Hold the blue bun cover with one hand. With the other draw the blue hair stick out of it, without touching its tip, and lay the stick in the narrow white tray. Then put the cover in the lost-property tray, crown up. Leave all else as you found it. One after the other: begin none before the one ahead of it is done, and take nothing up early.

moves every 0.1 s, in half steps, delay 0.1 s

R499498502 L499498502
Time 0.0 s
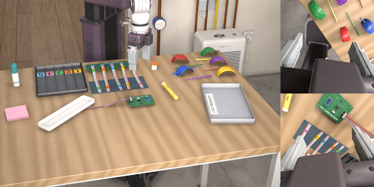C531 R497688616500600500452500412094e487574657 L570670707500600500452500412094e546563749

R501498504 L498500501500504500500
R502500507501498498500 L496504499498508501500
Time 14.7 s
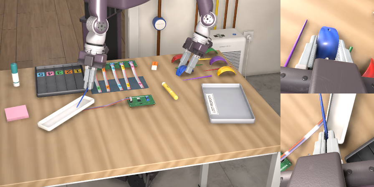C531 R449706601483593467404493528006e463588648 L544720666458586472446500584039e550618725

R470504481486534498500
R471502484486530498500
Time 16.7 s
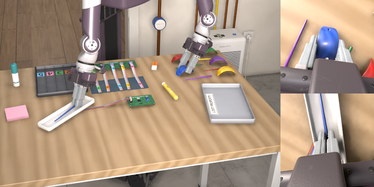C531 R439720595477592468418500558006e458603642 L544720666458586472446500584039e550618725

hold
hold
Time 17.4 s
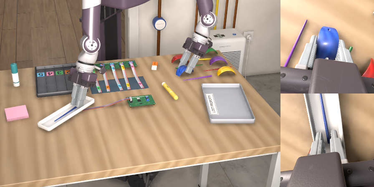C531 R439720595477592468418500558016e458603642 L544720666458586472446500584039e550618725

R503450505
R507440510501500498503
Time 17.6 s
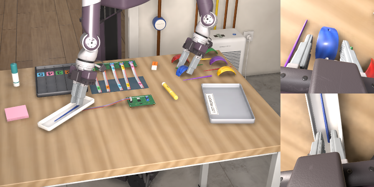C531 R439717595477592468418500558016e458600642 L544720666458586472446500584056e550618725

R525442522501502496500
R545454533504504495505 L499496504
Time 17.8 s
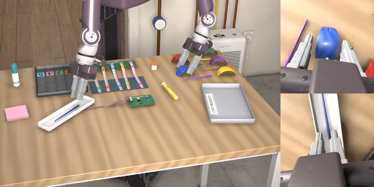C531 R440711596477592468418500558017e459594643 L544720666458586472446500584056e550618725

R566472548506506493500 L499486502
R578486555507506491504 L499474502
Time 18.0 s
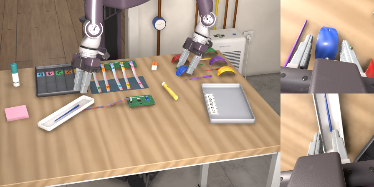C531 R444706599478592469419501559022e462589645 L544719666458586472446500584056e550618725

R585496561507506491500 L499462502
R586496562508508492504 L499454504
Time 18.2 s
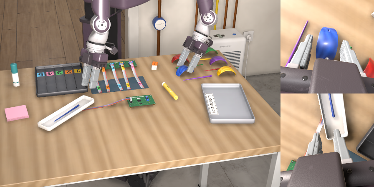C531 R452704604480594471420502560026e466585647 L544717666458586472446500584056e550616725

R585496561508508494500 L501452513
R585496561507508496504 L504456524500500500505
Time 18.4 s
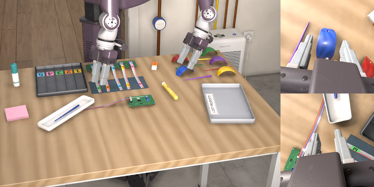C531 R461704610482595474422502563030e472583649 L544712666458586472446501584056e550611726

R586498562507508498500 L511464549
R586498562507508498504 L517470573502500501504
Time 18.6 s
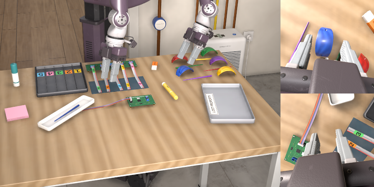C531 R470703616482596477424502565034e479581650 L544708668458586472446501584061e550606727

R585498561506508500500 L517472588
R585500561506508500504 L518470592502502501505
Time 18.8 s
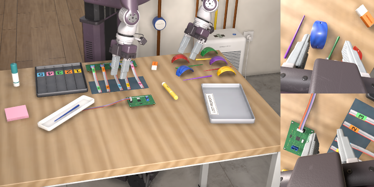C531 R479703622482596479426501567038e486580652 L546705675458586472445501584065e552600730

R585502561506508502500 L519470595
R585502559503508503504 L519472595502500501504
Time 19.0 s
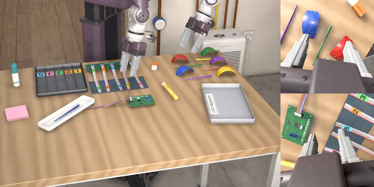C531 R488703628481596482428499569042e494580654 L548702685458586472445501584070e554594734

R585504559503508503500 L519472595
R585504559501508504505 L517472594502502501504
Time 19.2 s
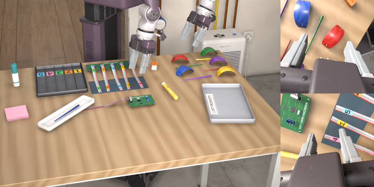C531 R497703634479596483430497571046e503580657 L550699694458586472445501584074e556589740

R585504559500508506500 L516474590
R587506560498508506504 L515476581
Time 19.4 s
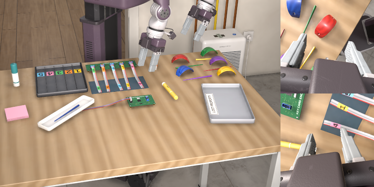C531 R506704640477596484432496574051e512580660 L552696704458586472445501584078e558584745

R587508560498508506500 L512482562
R585510559496508505504 L507488541
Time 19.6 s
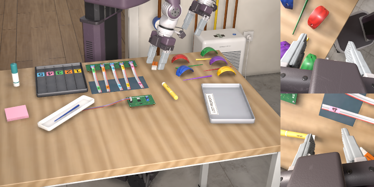C531 R515704646474595484435494576055e521581666 L554693712458586472446501584078e560580750

R585510559494508507500 L502494521
R586510557492508506504
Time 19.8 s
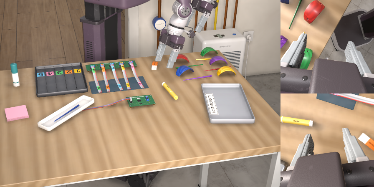C531 R524705653471594484437494578059e528583672 L555692717458586472446500584078e560579753

R585510559492506506500 L499498502500500500500
R583512559490506506503
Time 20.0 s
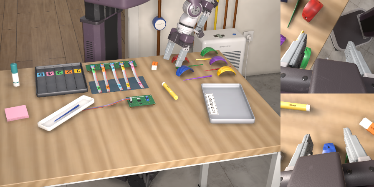C531 R533706658468593482440495580063e535586679 L555692718458587473446500584078e560578754

R582510556488506505500
R575508552488506505500
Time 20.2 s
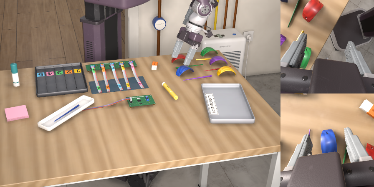C531 R542708665465591479441496581066e541589686 L555692718458587473446500584078e560578754

R555506541491504504500
R536506527
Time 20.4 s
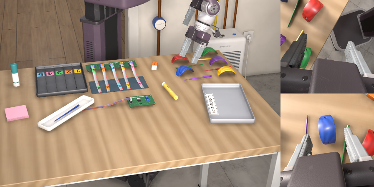C531 R550708670462589476443499582066e545593693 L555692718458587473446500584078e560578754

R517504513498500499500
hold
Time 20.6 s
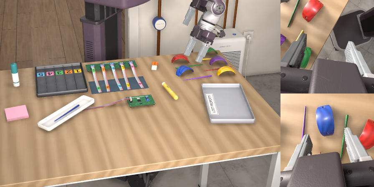C531 R554709673461588474444500583066e546596696 L555692718458586473446500584078e560578754

R500498500
hold
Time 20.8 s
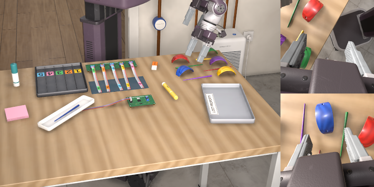C531 R555709674461588474444500583066e547596697 L555692718458586473446500584078e560578754

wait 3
R498498499 L498500499
hold
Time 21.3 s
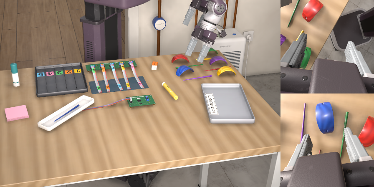C531 R555709674461588474444500583066e547596696 L555692718458586473446500584078e560578754

hold
L498498501
hold
R492502498
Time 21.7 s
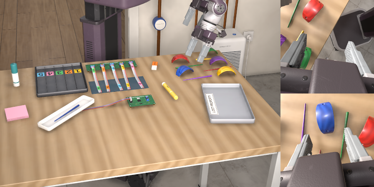C531 R555709673462588474444500583066e547596696 L555692718458586473446500584078e560578753

R482510491
R470518481500502500495
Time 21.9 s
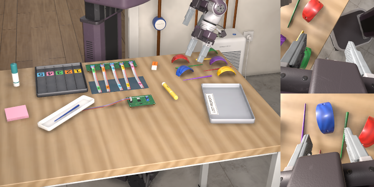C531 R554710673462588474444500583066e547596696 L555692718458586473446500584078e560578753

R460526474
R460528474499502502497
